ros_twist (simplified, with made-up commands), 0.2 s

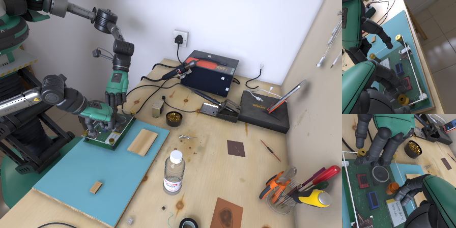R 548 -29 61, 1 -1 -100, 63 78 0, 47, tips 15 17 124, 24 79 125, 6 78 125, -10 41 65, -22 40 58. L 504 96 63, 1 0 -100, -27 96 0, 19, tips 15 -30 124, 24 -64 125, 6 -64 125, -10 -40 63, -21 -39 57. Base. Camera 926 -399 558, -27 72 -64, 91 41 7

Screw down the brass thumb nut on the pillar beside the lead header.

right_twist: {linear: {x: 0.000, y: 0.000, z: 0.000}, angular: {x: 0.00, y: 0.00, z: 0.00}}
right_gripper: {position: 0.048}
right_thumb: {thumb_x: 0.000, thumb_y: 0.000, thumb_z: 0.000}
right_index: {index_x: 0.000, index_y: 0.000, index_z: 0.000}
right_middle: {middle_x: 0.000, middle_y: 0.000, middle_z: 0.000}
right_ring: {ring_x: 0.000, ring_y: 0.000, ring_z: 0.000}
right_little: {little_x: 0.000, little_y: 0.000, little_z: 0.000}
left_twist: {linear: {x: 0.000, y: 0.000, z: 0.000}, angular: {x: 0.01, y: 0.00, z: 1.74}}
left_gripper: {position: 0.019}
left_thumb: {thumb_x: 0.000, thumb_y: 0.000, thumb_z: 0.000}
left_index: {index_x: 0.000, index_y: 0.000, index_z: 0.000}
left_middle: {middle_x: 0.000, middle_y: 0.000, middle_z: 0.000}
left_ring: {ring_x: 0.001, ring_y: -0.001, ring_z: 0.008}
left_little: {little_x: -0.001, little_y: 0.001, little_z: 0.006}
cmd_vel: {linear: {x: 0.000, y: 0.000}, angular: {z: 0.00}}
